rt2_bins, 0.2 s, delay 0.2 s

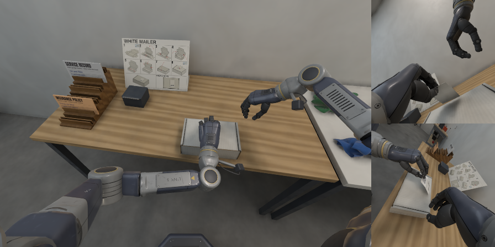R 564 -266 967, 2 5 -100, 40 91 5, 16, tips 15 31 125, 21 62 125, 4 63 125, -12 63 121, -28 65 109. L 542 -112 941, 86 -10 -50, -50 6 -87, 0, tips 15 -39 123, 20 -50 125, 4 -52 124, -12 -47 121, -28 -50 109. Base. Head 0 49. Camera 112 -2 1439, 66 0 -75, 0 -100 0

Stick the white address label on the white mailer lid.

0 136 163 114 128 128 128 213 128 128 128 128 128 128 128 128 128 128 128 128 128 128 128 122 129 118 128 128 128 255 128 128 128 128 128 128 128 128 128 128 128 128 128 128 128 128 128 128 128 128
